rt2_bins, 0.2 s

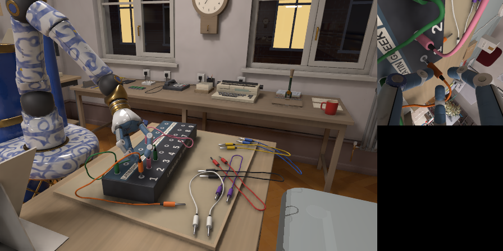R 550 -23 136, 66 -32 -68, 61 -30 73, 28, tips 0 -21 146, 20 11 146, -20 11 147. Base. Camera 983 -508 478, -45 81 -36, 87 49 1

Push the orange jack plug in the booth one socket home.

0 128 128 128 128 128 128 205 128 128 128 128 128 128 128 128 128 128 128 128
